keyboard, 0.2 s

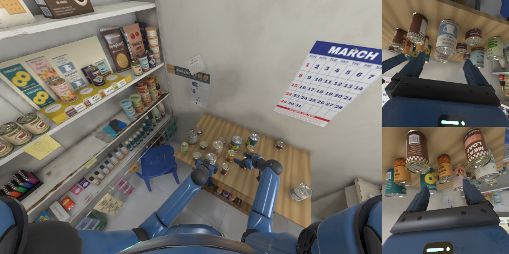R 317 758 410, -30 72 62, -90 0 -44, 81. L 105 746 369, 32 69 65, -90 0 44, 94. Base. Head 0 49. Camera 903, 0 75 66, 100 0 0

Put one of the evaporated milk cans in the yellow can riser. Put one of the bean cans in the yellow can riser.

R> a12 f26 w21 L> d9 f26 w22 i3 l1
